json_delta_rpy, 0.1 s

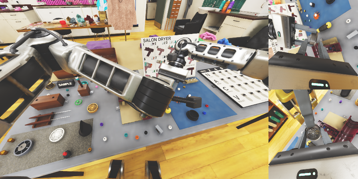R 385 -123 148, -61 35 -71, 50 87 0, 48. L 355 -103 174, 62 -35 -70, -61 36 -71, 36. Base. Head 1 47. Camera 120 2 453, 68 2 -73, 2 -100 0

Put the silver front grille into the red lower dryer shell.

{"right": {"grip": 0.36}, "left": {"position": {"x": 1.5, "y": -1.1, "z": -2.6}}}
